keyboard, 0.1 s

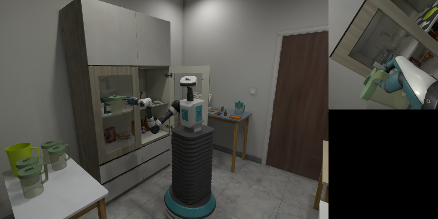R -390 264 1618, -99 -9 -9, -9 0 100, 9, tips 14 32 124, 23 51 124, 6 61 125, -10 43 56, -22 42 51. Base. Camera 1558, 0 23 97, 100 1 0

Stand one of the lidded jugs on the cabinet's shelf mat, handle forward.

> x9 B -31 5 -1.3
